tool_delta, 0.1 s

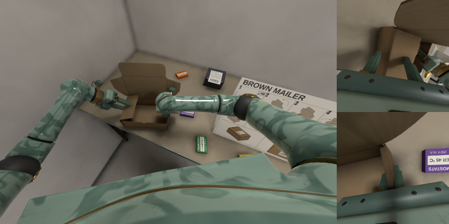R -2 558 349, 3 91 40, 100 0 -6, 9. L -231 488 337, 58 79 19, 81 -59 -4, 58. Base. Camera 1359, 0 85 52, 100 0 0

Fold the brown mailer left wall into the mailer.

R498499504500500500497 L503499518513507503493 B500500500
